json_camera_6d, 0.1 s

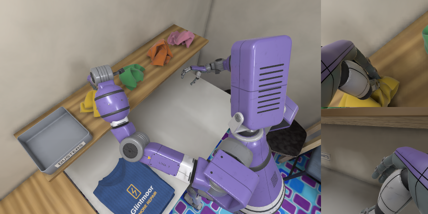R 180 -181 1135, -57 71 41, -81 -57 -13, 60, tips 15 9 124, 21 84 125, 4 84 125, -13 85 122. L -283 -90 833, -4 52 85, 69 63 -36, 0, tips 16 -49 120, 20 -60 126, 5 -46 121, -13 -50 122. Base. Camera 1826, 0 -56 -83
{"right": {"position": [0.180, -0.181, 1.135], "rotation": [-0.139, 0.410, -0.902, -0.813, -0.567, -0.132], "gripper": 0.060, "thumb": [0.015, 0.009, 0.124], "index": [0.021, 0.084, 0.125], "middle": [0.004, 0.084, 0.125], "ring": [-0.013, 0.085, 0.122]}, "left": {"position": [-0.283, -0.090, 0.833], "rotation": [0.727, -0.570, 0.382, 0.685, 0.635, -0.357], "gripper": 0.000, "thumb": [0.016, -0.049, 0.120], "index": [0.020, -0.060, 0.126], "middle": [0.005, -0.046, 0.121], "ring": [-0.013, -0.050, 0.122]}, "base": [0.000, 0.000, 0.000]}

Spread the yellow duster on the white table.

{"right": {"position": [0.180, -0.181, 1.135], "rotation": [-0.140, 0.410, -0.901, -0.813, -0.567, -0.132], "gripper": 0.060, "thumb": [0.015, 0.009, 0.124], "index": [0.021, 0.084, 0.125], "middle": [0.004, 0.085, 0.125], "ring": [-0.013, 0.085, 0.122]}, "left": {"position": [-0.276, -0.097, 0.819], "rotation": [0.728, -0.571, 0.379, 0.683, 0.652, -0.328], "gripper": 0.000, "thumb": [0.021, -0.078, 0.101], "index": [0.019, -0.031, 0.112], "middle": [0.005, -0.042, 0.119], "ring": [-0.012, -0.050, 0.122]}, "base": [0.000, 0.000, 0.000]}
